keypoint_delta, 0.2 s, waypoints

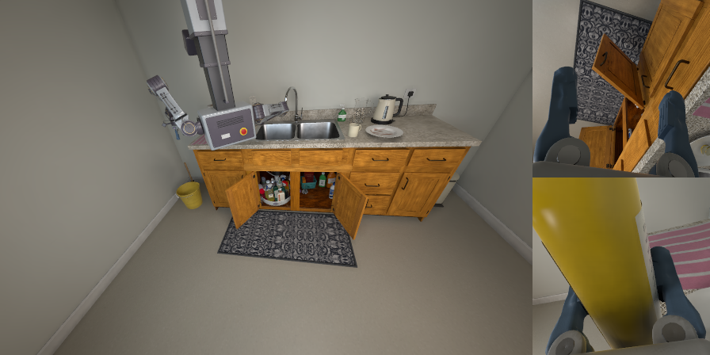R -337 462 1480, -99 0 14, 14 0 99, 47. L -681 458 1262, 0 100 0, 14 0 99, 72. Base. Camera 1567, -5 58 81, 100 9 0

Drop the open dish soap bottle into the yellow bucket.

R499500500501500509498500491 L499500500 B517514517
